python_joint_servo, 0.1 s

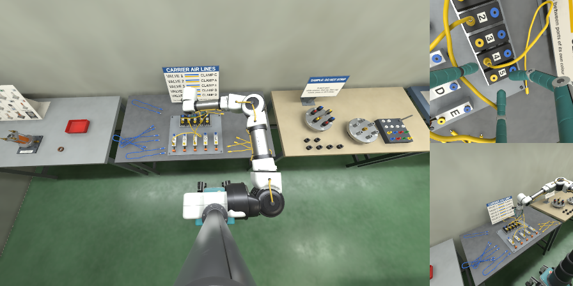R joints 101 3 -115 85 88 -70 132, 648 88 204, 25 -9 -97, 63 -74 23, 45, tips 0 -47 200, 17 10 200, -17 10 199. Torso joints 506. Base. Head -2 69. Camera 34 -6 1145, 36 -1 -93, -4 -100 0
arm.servo_j([1.766, 0.049, -2.001, 1.478, 1.537, -1.228, 2.296])
arm.gripper.move(0.045)
arm.move_thumb(0.000, -0.047, 0.200)
arm.move_index(0.017, 0.010, 0.200)
arm.move_middle(-0.017, 0.010, 0.199)
torso.move(0.506)
base.move(0.000, 0.000, 0.000)
head.move(-0.037, 1.200)

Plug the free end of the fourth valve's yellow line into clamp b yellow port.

arm.servo_j([1.847, 0.054, -1.955, 1.478, 1.617, -1.291, 2.256])
torso.move(0.505)
